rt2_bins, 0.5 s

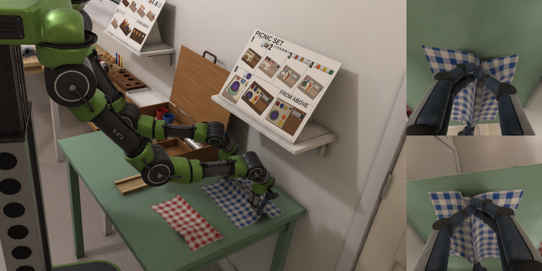R 728 -140 51, 6 2 -100, -95 -31 -6, 0, tips 0 -6 145, 12 5 147, -12 5 147. L 668 78 52, 6 2 -100, 96 27 6, 0, tips 0 7 146, 12 -5 147, -12 -4 147. Base. Camera 122 -1214 1027, 27 83 -49, 96 -26 9

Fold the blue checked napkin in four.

0 128 128 130 128 128 128 255 128 128 128 128 128 128 128 128 128 127 128 131 128 128 128 255 128 128 128 128 128 128 128 128 128 128 128 128
